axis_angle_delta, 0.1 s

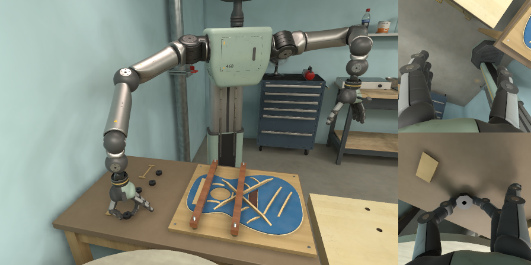R 485 -565 20, 0 0 -100, -27 96 0, 25, tips 0 -23 144, 23 87 141, 0 20 146, -23 92 138. L 371 413 276, -1 1 -100, 0 -100 -1, 126, tips 0 76 145, 23 -74 147, 0 -74 147, -23 -74 147. Base. Camera 1226 -391 670, -90 15 -41, 17 98 -3

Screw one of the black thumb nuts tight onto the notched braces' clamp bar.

right position: 0.0 0.0 0.0; gripper: 1.0; thumb: 0.0 1.9 -0.7; index: 0.0 0.3 -0.3; middle: 0.0 -2.7 -1.2; ring: 0.0 -0.5 0.4
left position: 0.0 0.0 0.0; rotation: -0.80 -0.60 -0.03 0.1
base: 0.0 0.0 0.0
